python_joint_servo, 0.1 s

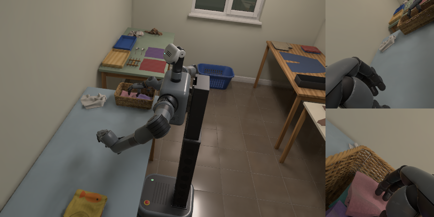R joints -42 67 1 103 -42 2 104, 423 -475 871, 32 0 -95, 95 3 32, 44, tips 17 17 124, 26 77 125, 6 77 124, -15 77 121. L joints 43 115 -87 129 3 22 61, 412 274 983, 14 -20 -97, -55 80 -24, 28, tips 17 -24 124, 25 -68 125, 6 -69 124, -15 -69 121. Torso joints 710. Base. Camera -18 1423 2098, 7 -82 -57, -98 -15 9
right.servo_j([-0.733, 1.174, 0.022, 1.791, -0.725, 0.030, 1.815])
right.gripper.move(0.044)
right.move_thumb(0.017, 0.017, 0.124)
right.move_index(0.026, 0.077, 0.125)
right.move_middle(0.006, 0.077, 0.124)
right.move_ring(-0.015, 0.077, 0.121)
left.servo_j([0.747, 2.014, -1.515, 2.253, 0.047, 0.383, 1.067])
left.gripper.move(0.028)
left.move_thumb(0.017, -0.024, 0.124)
left.move_index(0.025, -0.068, 0.125)
left.move_middle(0.006, -0.069, 0.124)
left.move_ring(-0.015, -0.069, 0.121)
torso.move(0.710)
base.move(0.000, 0.000, 0.000)

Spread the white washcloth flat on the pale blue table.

right.servo_j([-0.727, 1.178, 0.017, 1.789, -0.723, 0.028, 1.817])
right.move_thumb(0.017, 0.016, 0.124)
right.move_index(0.026, 0.077, 0.124)
right.move_ring(-0.015, 0.076, 0.121)
left.gripper.move(0.027)
left.move_index(0.026, -0.069, 0.124)
left.move_ring(-0.014, -0.069, 0.121)
